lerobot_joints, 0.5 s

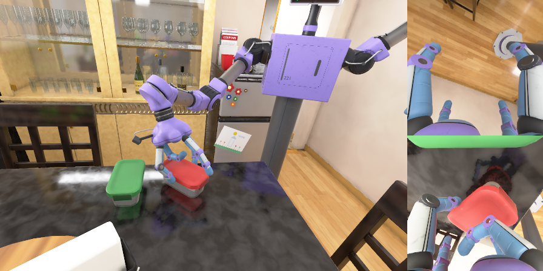R joints 46 29 63 96 -133 -113, 711 -432 67, 17 39 -90, -92 39 -1, 93, tips 0 -56 179, -26 0 114, -1 57 180, -110 0 179. L joints -1 138 117 -69 82 -95, 444 406 292, 0 0 -100, 0 -100 0, 195, tips 0 110 179, 110 0 179, 0 -110 179, -110 0 179. Camera 1229 -282 494, -87 -15 -48, -21 98 7
{"right_j1.pos": 45.6, "right_j2.pos": 28.7, "right_j3.pos": 63.4, "right_j4.pos": 95.9, "right_j5.pos": -132.8, "right_j6.pos": -113.5, "right_grip.pos": 48, "right_thumb_x.pos": 0.0, "right_thumb_y.pos": -56.1, "right_thumb_z.pos": 179.4, "right_index_x.pos": -26.0, "right_index_y.pos": 0.0, "right_index_z.pos": 113.8, "right_middle_x.pos": -0.7, "right_middle_y.pos": 56.6, "right_middle_z.pos": 179.5, "right_ring_x.pos": -109.7, "right_ring_y.pos": -0.3, "right_ring_z.pos": 178.7, "left_j1.pos": -0.6, "left_j2.pos": 138.5, "left_j3.pos": 116.9, "left_j4.pos": -68.7, "left_j5.pos": 82.5, "left_j6.pos": -95.0, "left_grip.pos": 100, "left_thumb_x.pos": 0.0, "left_thumb_y.pos": 109.8, "left_thumb_z.pos": 178.8, "left_index_x.pos": 109.9, "left_index_y.pos": 0.0, "left_index_z.pos": 178.8, "left_middle_x.pos": 0.0, "left_middle_y.pos": -109.9, "left_middle_z.pos": 178.8, "left_ring_x.pos": -109.9, "left_ring_y.pos": 0.0, "left_ring_z.pos": 178.8}

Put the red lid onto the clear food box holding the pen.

{"right_j1.pos": 46.7, "right_j2.pos": 28.2, "right_j3.pos": 61.3, "right_j4.pos": 96.1, "right_j5.pos": -134.0, "right_j6.pos": -113.0, "right_grip.pos": 39, "right_thumb_x.pos": 0.0, "right_thumb_y.pos": -41.9, "right_thumb_z.pos": 176.7, "right_index_x.pos": -26.0, "right_index_y.pos": 0.0, "right_index_z.pos": 113.7, "right_middle_x.pos": 0.5, "right_middle_y.pos": 36.4, "right_middle_z.pos": 174.1, "right_ring_x.pos": -110.0, "right_ring_y.pos": -0.3, "right_ring_z.pos": 178.6, "left_j1.pos": -0.6, "left_j2.pos": 138.4, "left_j3.pos": 116.9, "left_j4.pos": -68.8, "left_j5.pos": 82.5, "left_j6.pos": -95.0, "left_grip.pos": 100, "left_thumb_x.pos": 0.0, "left_thumb_y.pos": 109.8, "left_thumb_z.pos": 178.8, "left_index_x.pos": 109.9, "left_index_y.pos": 0.0, "left_index_z.pos": 178.8, "left_middle_x.pos": 0.0, "left_middle_y.pos": -109.9, "left_middle_z.pos": 178.8, "left_ring_x.pos": -109.9, "left_ring_y.pos": 0.0, "left_ring_z.pos": 178.8}
